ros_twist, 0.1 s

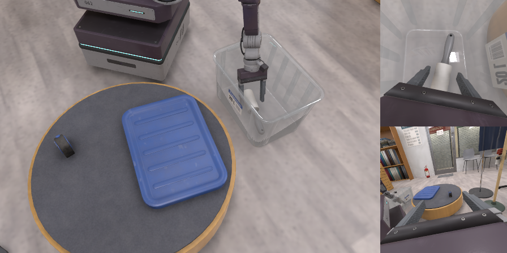R 324 -367 451, 63 75 -18, 77 -63 7, 110. L 234 602 62, 39 21 -90, 48 -88 0, 79. Camera 1080 584 1126, -51 -16 -84, -28 96 -1

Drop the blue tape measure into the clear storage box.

right_twist: {linear: {x: 0.000, y: 0.000, z: 0.000}, angular: {x: 0.00, y: 0.00, z: 0.00}}
right_gripper: {position: 0.110}
left_twist: {linear: {x: 0.000, y: 0.000, z: 0.000}, angular: {x: 0.00, y: 0.00, z: 0.00}}
left_gripper: {position: 0.079}
